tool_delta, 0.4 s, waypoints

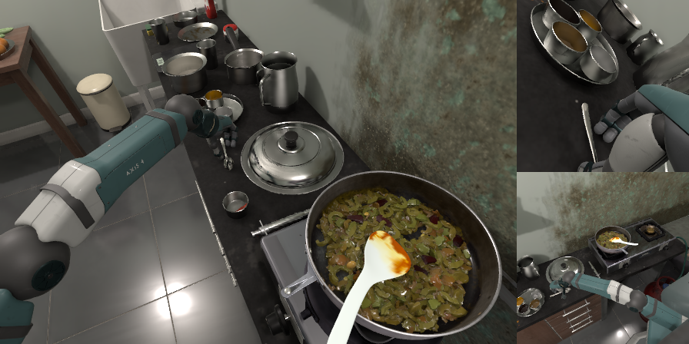R -147 573 605, 5 100 -2, 40 0 92, 38, tips 15 20 124, 21 73 125, 4 73 125. Camera 589, -7 74 66, 100 10 0

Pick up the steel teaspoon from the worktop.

R500500506500500500499t500500500i500499500m500500500
